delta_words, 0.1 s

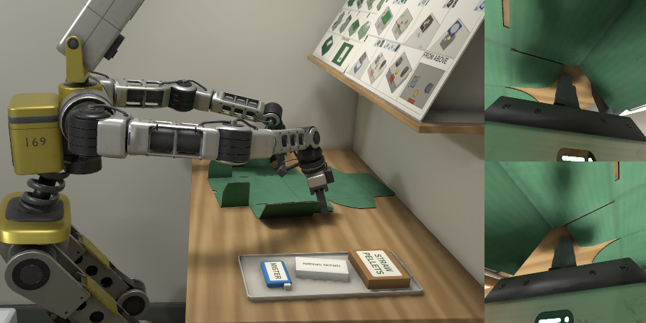R 242 561 1307, 31 95 -1, 4 0 100, 0. L 152 559 1700, 22 89 40, -46 -27 85, 0. Base. Camera 1356, 1 31 95, 100 -3 0

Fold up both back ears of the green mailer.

R left 2 down 3 away 6 tipaway 0 L right 2 down 3 near 6 tipaway 0 B500500500
